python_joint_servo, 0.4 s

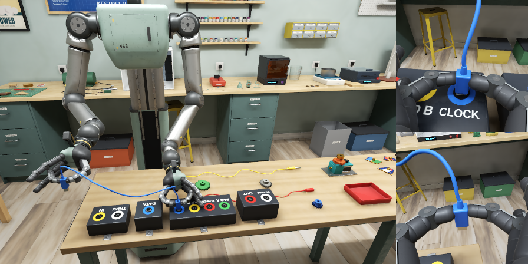R joints 7 18 -37 93 35 -20 107, 686 -181 215, 98 -6 -20, -6 -100 1, 11, tips 0 -17 128, 23 78 145, 0 12 131, -23 77 146. L joints 10 8 -44 61 43 0 113, 666 156 77, 98 10 -19, 8 -99 -8, 11, tips 0 16 128, 23 -77 145, 0 -12 131, -23 -78 145. Torso joints 873. Base. Camera 1263 157 631, -90 10 -43, 11 99 0
right.servo_j([0.115, 0.319, -0.646, 1.625, 0.617, -0.348, 1.859])
right.gripper.move(0.011)
right.move_thumb(0.000, -0.017, 0.128)
right.move_index(0.023, 0.078, 0.145)
right.move_middle(0.000, 0.012, 0.131)
right.move_ring(-0.023, 0.077, 0.146)
left.servo_j([0.173, 0.135, -0.759, 1.066, 0.749, 0.005, 1.974])
left.gripper.move(0.011)
left.move_thumb(0.000, 0.016, 0.128)
left.move_index(0.023, -0.077, 0.145)
left.move_middle(0.000, -0.012, 0.131)
left.move_ring(-0.023, -0.078, 0.145)
torso.move(0.873)
base.move(0.000, 0.000, 0.000)

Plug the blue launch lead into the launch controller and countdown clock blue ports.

right.gripper.move(0.000)
right.move_thumb(0.000, -0.008, 0.123)
right.move_index(0.023, 0.077, 0.145)
right.move_middle(0.000, -0.003, 0.122)
left.servo_j([0.171, 0.138, -0.759, 1.076, 0.747, -0.002, 1.971])
left.gripper.move(0.012)
left.move_thumb(0.000, 0.017, 0.128)
left.move_middle(0.000, -0.013, 0.131)
